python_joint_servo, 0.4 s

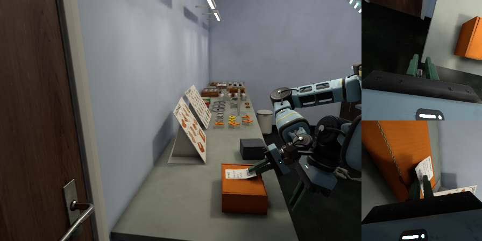R joints 96 27 -113 119 6 -88 21, 505 -94 92, 86 -1 -50, 50 0 86, 9. L joints 105 56 -93 129 66 -80 73, 444 226 161, 35 -2 -94, -4 -100 0, 19. Torso joints 468. Base. Camera 647 817 552, 14 -95 -27, -99 -13 -4
right.servo_j([1.668, 0.475, -1.976, 2.073, 0.107, -1.534, 0.361])
right.gripper.move(0.009)
left.servo_j([1.839, 0.985, -1.620, 2.245, 1.150, -1.398, 1.266])
left.gripper.move(0.019)
torso.move(0.468)
base.move(0.000, 0.000, 0.000)

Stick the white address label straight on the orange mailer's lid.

right.servo_j([1.665, 0.480, -1.969, 2.133, 0.106, -1.590, 0.360])
right.gripper.move(0.016)
left.servo_j([1.839, 0.985, -1.620, 2.246, 1.150, -1.398, 1.267])
